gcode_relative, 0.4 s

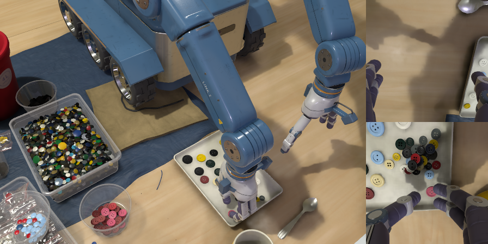R 663 -213 35, 0 0 -100, 100 -1 0, 18, tips 0 -18 146, 12 17 147, -12 17 147. L 643 34 101, 1 -1 -100, 0 -100 1, 126, tips 0 75 145, 12 -74 147, -12 -74 147. Camera 907 -523 751, -54 38 -75, 57 82 0

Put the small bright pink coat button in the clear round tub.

T1 G91 G1 X-0.7 Y0.5 Z-1.1 A0.0 B0.0 C0.0 S18.2
